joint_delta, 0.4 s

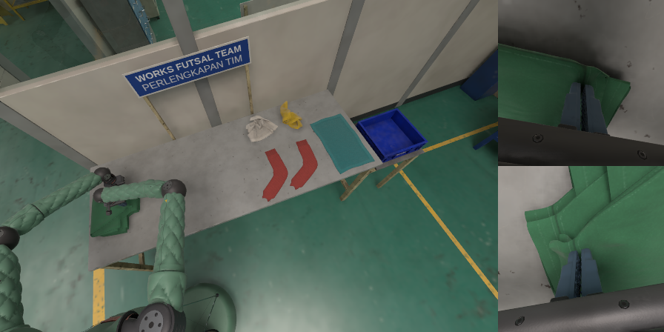R joints 78 13 -100 81 76 -75 72, 819 112 862, 7 -1 -100, 1 100 0, 4. L joints 92 19 -123 67 104 -61 -135, 948 110 861, 0 0 -100, 1 -100 0, 4. Torso joints 769. Base. Camera 93 -633 2160, 46 -8 -88, -33 -94 -9

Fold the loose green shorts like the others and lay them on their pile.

R493508498502494506496503 L489490503490496503503503 B500500500
